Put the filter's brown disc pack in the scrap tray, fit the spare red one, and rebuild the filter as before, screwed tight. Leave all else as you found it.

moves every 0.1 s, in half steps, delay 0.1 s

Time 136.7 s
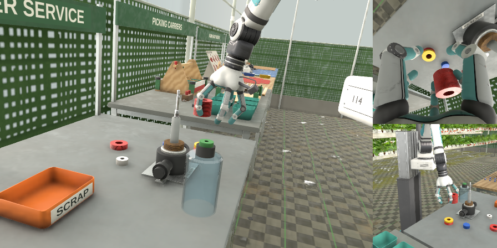C515 R529556477479598505406478526088t500449646i549484647m532541647r468542647l452484647e577415422

R514574520500504500500m481496497r518496497
R509556510502504501500
R506534502r519496497
R503516499502502501500m480497496
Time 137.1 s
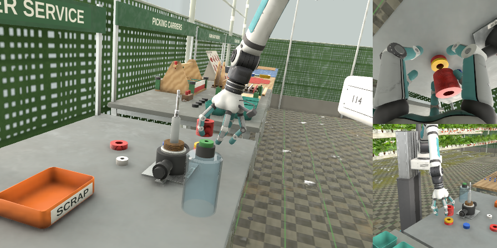C515 R532573483479598506407478530088t500449646i549484647m532541647r468542647l452484647e574425433

R500504500r520496497
Rr520495496
Rm479497496
Rr521495496
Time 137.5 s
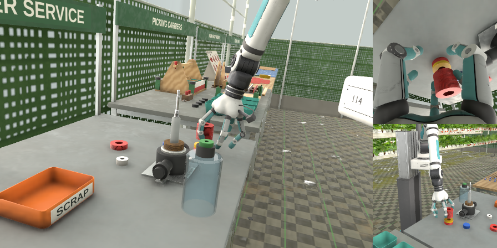C515 R532575483479597507407478530088t500449646i549484647m532541646r468542647l452484647e573427434

R501502496
R503512499m478497496r522495496
R503520499
R503522499m477497496
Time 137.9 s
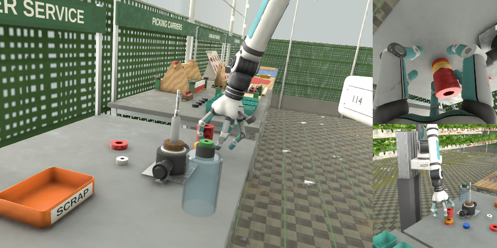C515 R532577483479597507407478530088t500449646i549484647m532541646r468542647l452484647e573428434

R503516499501500498500r523495496
R503510499499500497500
R499502497500500496500m476498496
R499498497498500493500r524495495
